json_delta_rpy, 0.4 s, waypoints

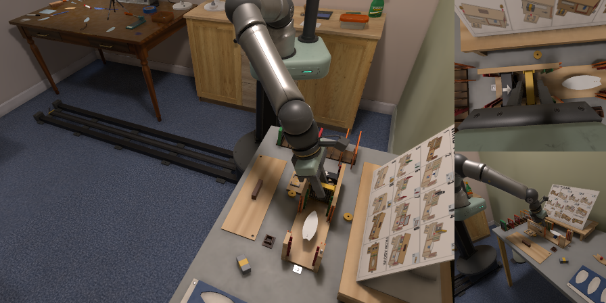R 725 55 63, 17 37 -91, 91 -40 0, 30. Base. Camera 1229 -146 671, -73 -6 -68, -2 100 -6

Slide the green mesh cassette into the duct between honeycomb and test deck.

{"arm": {"position": {"x": -1.3, "y": 0.2, "z": 25.0}, "rotation": {"roll": 0.0, "pitch": 0.0, "yaw": -1.5}}, "base": {"forward": -0.1, "left": -0.2, "turn_left": 0.0}}
